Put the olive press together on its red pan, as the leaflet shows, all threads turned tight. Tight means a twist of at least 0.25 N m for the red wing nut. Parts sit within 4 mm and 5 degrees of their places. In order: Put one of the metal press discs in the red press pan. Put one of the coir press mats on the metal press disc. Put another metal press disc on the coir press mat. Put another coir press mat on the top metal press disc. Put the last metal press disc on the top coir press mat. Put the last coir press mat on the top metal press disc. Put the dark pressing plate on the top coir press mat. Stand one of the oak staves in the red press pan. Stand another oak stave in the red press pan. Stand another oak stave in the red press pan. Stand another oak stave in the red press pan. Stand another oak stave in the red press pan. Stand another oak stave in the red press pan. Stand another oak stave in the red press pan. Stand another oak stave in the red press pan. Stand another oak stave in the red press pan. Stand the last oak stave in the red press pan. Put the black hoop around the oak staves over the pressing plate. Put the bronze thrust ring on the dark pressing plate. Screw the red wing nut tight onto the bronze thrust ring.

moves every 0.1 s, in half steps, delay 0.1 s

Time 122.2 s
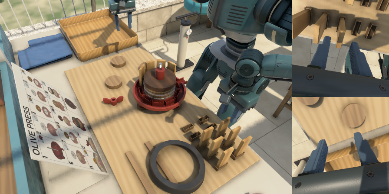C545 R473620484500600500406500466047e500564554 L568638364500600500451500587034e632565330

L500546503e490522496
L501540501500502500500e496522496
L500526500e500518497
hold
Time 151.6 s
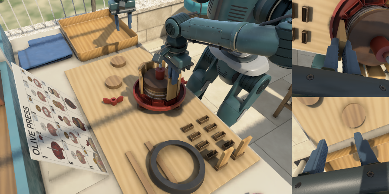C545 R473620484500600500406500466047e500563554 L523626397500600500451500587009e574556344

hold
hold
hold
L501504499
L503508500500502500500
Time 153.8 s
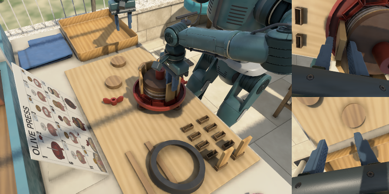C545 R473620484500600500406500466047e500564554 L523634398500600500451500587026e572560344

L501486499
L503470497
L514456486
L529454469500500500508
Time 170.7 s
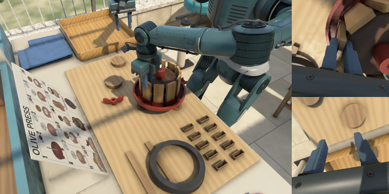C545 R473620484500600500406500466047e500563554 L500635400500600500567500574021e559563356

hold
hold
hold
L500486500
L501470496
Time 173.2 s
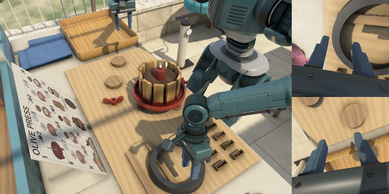C545 R473620484500600500406500466047e500563554 L531650319501596472466527590040e599567331

L501514496
hold
hold
hold
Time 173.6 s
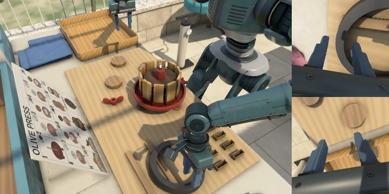C545 R473620484500600500406500466047e500563554 L531653317501596471465527590040e599568331

L497508497
L497518494
L497534491
L499542487500500503500
L500546486
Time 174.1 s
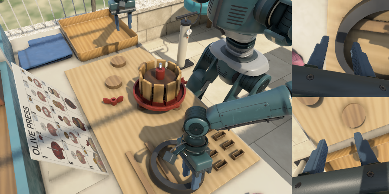C545 R473620484500600500406500466047e500563554 L531657316501596471465527590040e597571331

L502540487
L500528492
L499516496
hold
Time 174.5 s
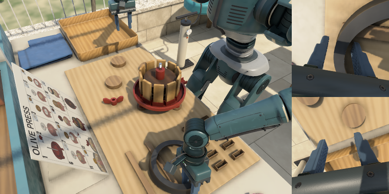C545 R473620484500600500406500466047e500563554 L531665314500596471465527590040e596574331

L500502500
L501500499500500500460
hold
L500500500
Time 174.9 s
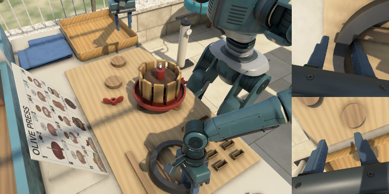C545 R473620484500600500406500466047e500563554 L531665314500596471465527590040e596574331

hold
hold
hold
hold
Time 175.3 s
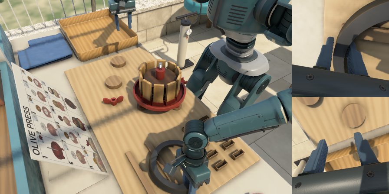C545 R473620484500600500406500466047e500563554 L531665314500596471465527590017e596574331

hold
hold
hold
L500494500
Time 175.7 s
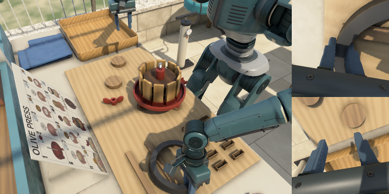C545 R473620484500600500406500466047e500563554 L531665314500596471466527590016e596574331

L499486501
L497468508500498500500
L497450520503496500500
L495434538506494500500e507464499
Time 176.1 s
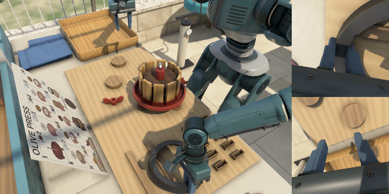C545 R473620484500600500406500466047e500563554 L531660315501596470465528589017e597572331

L494422554507492499500e508458500
L492414569509492497500e500458503
L492412578510490496500e494460506
L492412583510488499500e493460507
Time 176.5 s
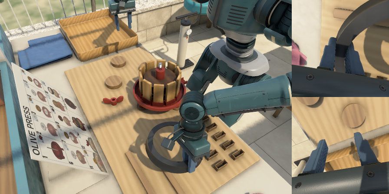C545 R473620484500600500406500466047e500563554 L530643328505597475460525588016e597563332

L492414586510488499500e487462510
L492414586510490499500
L492418586510490496500
L491424590509492497500
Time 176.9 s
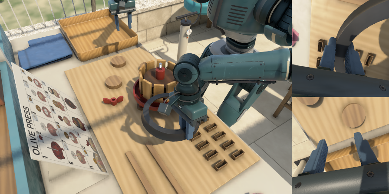C545 R473620484500600500406500466047e500563554 L529626345508598480454521586016e594555334

L488432596507494499500
L488446602
L489458603506500503500e462470527
L488472605507500504500e463478525
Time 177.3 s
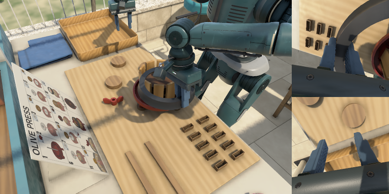C545 R473620484500600500406500466047e500563554 L526615366510598483452520585016e586549339

L488482602511500506500e463486525
L489498597511500506500e463496522
L489510589513500507500e467498521
L491526576511500506500e467510518
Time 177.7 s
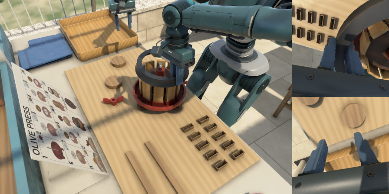C545 R473620484500600500406500466047e500563554 L524614386507599489451513586016e578547344

L492534561e469514517
L494538545
L497538534503500503500
L497530523
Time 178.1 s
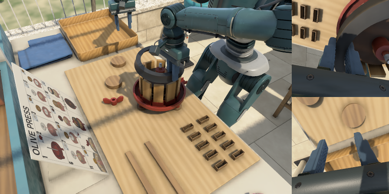C545 R473620484500600500406500466047e500564554 L523622396506599491450511586016e571550348

L497518514
L499506507
L500500503504502501500
hold
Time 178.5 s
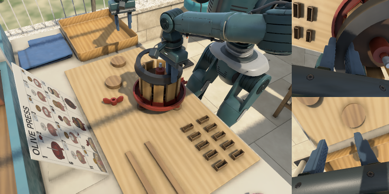C545 R473620484500600500406500466047e500564554 L523625398505599491451510587016e569551349

L500496500503500503500
hold
L500496500503500503500
hold
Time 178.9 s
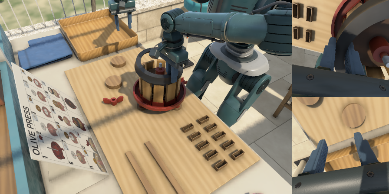C545 R473620484500600500406500466047e500564554 L523625398505600492451509587016e570551349

hold
L501500501
L504502501
L504506501
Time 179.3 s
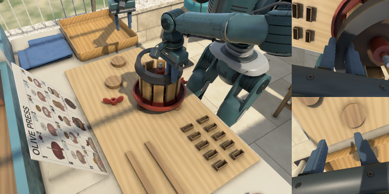C545 R473620484500600500406500466047e500564554 L523626398504600492451509587016e570552348

L503510500503500500504
L500512500
L500510500501500501509
L500510500
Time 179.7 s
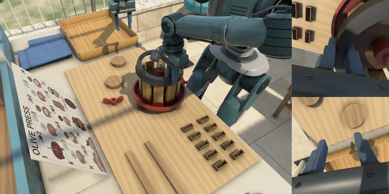C545 R473620484500600500406500466047e500564554 L524628398505600492451509587018e570553348

L501514499500500500500
L501512499
L501512499
L501510499
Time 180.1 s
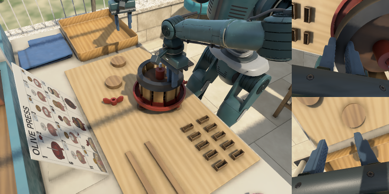C545 R473620484500600500406500466047e500564554 L524631398505600492451509587017e569555348

L503512497
L503514497
L503514497
L503514497
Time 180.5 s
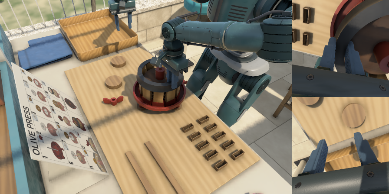C545 R473620484500600500406500466047e500564554 L524632397504600492451509587017e569555348

L503506497
hold
hold
L503508497500500500510
L503508497500500500519
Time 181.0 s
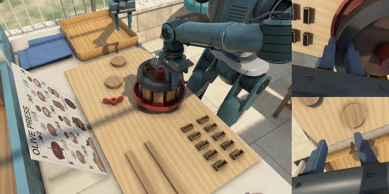C545 R473620485500600500406500466047e500564554 L524633397504600492451509587018e569556348

L503506497
L501498499
hold
hold
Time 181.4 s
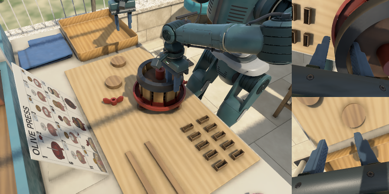C545 R473620484500600500406500466047e500564554 L524633397505600492451509587036e570556347

hold
R507504490500502500509 L500490500
R516506479500506500500 L500478500
R530514462500514500500 L503462494
R540522447500522500500 L507454487
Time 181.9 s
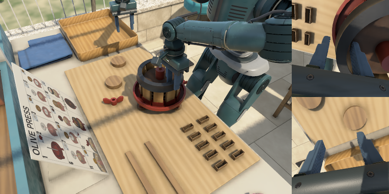C545 R476622480500600500404500471056e499563552 L525629396505600492451509587036e571554347

R547536437500530500500 L519454468501500501500
R549550435500536500500 L530464445
R546566441500542500500e465502442 L543476421504500501500e585492453
R541578448500546500500 L550486406504500501500
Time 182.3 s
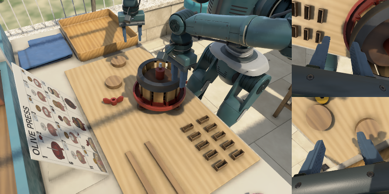C545 R486632467500600501400500495056e491563540 L530621386503600493451507587036e583551340

R536584454500546500500 L555492399504500501500
R534584455499542499500 L557494399504500501500
R529576461499534499500 L557494399504500501500
R523564469500526500500 L556494400504500501500
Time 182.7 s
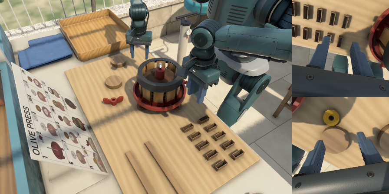C545 R493649458501600501403500524056e486568528 L542620365501600497451503587036e607555331

R514544480500516500500 L550494406
R509526489 L546494416503498500500e578516496
R504512496499502501500 L534496438501500501500
L523498461501500501500
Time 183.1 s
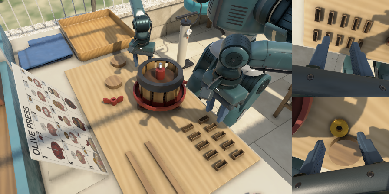C545 R495655455500600501405500531056e484572523 L551619348500600500451500587036e624559330

L511498480
hold
hold
hold
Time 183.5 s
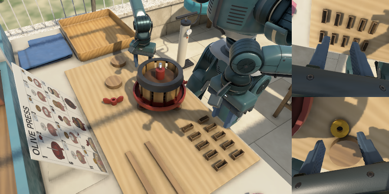C545 R495655455500600500405500531056e484572524 L552618345500600500451500587036e626560330

hold
R500510500
R499524499e497504491
R500540497499500499500
R500550497
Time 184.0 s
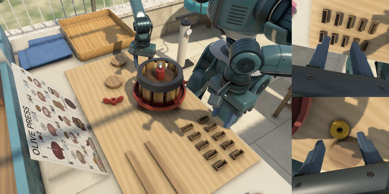C545 R495658455500600500405500531056e484573522 L552618345500600500451500587036e626560330

R500550500
R500542500
R500528500
R501516499
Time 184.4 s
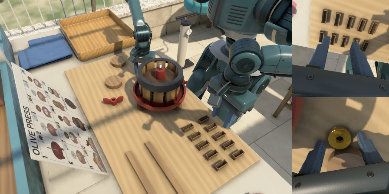C545 R495668455500600500405500531056e484578520 L552618345500600500451500587036e626560330

hold
R500502500
hold
hold
R500500500500500500460
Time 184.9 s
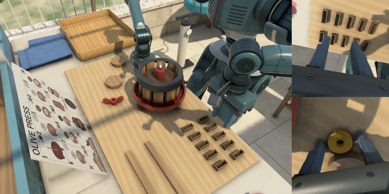C545 R495669455500600500405500531056e484578520 L552618345500600500451500587036e626560330

R500500500500500500460
R500500500500500500460
R500500500500500500460
R500500500500500500463
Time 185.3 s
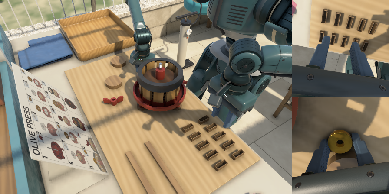C545 R495669455500600500405500531037e484579520 L552618345500600500451500587036e626560330

hold
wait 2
R500490500
R500478500
R500458500
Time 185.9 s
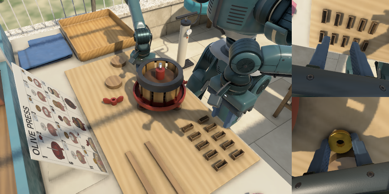C545 R495667455500600500405500531036e484578521 L552618345500600500451500587036e626560330

R500442500
R499424501e503458514 Le500500500
R499414501
R500408500
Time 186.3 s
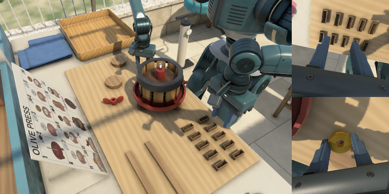C545 R495653455500600499405500531036e485570524 L552618345500600500451500587036e626560330

R501410499
R504412493
R509414483
R514416466e499458470
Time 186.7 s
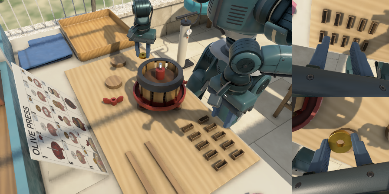C545 R496634453500600499405501531036e486563526 L552618345500600500451500587036e626560330

R522420451e498450449
R526422438501500501500e496454433
R529426430e498460424
R532436424e501464421
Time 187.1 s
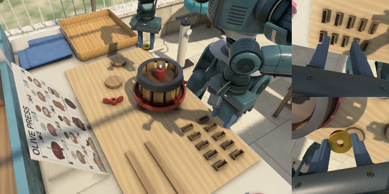C545 R501618441500600500405500532036e485553514 L552618345500600500451500587036e626560330

R533448422e505468417
R535464421e508476417
R533478420e511484414
R530490428e513492422
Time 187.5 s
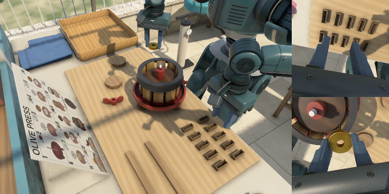C545 R508610425500600500405500532036e487548496 L552618345500600500451500587036e626560330

R526498438e513496434
R519500456
R512500472
R504500487
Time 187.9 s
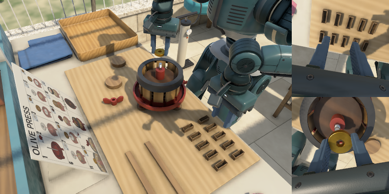C545 R512609415500600500405500532036e489547486 L552618345500600500451500587036e626560330

R501500496
hold
hold
R500506500
R500514500
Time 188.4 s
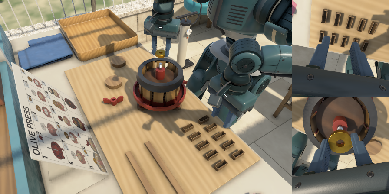C545 R512610414500600500405500532036e489547485 L552618345500600500451500587036e626560330

R501526501
R501534501
R501530501
R503520500
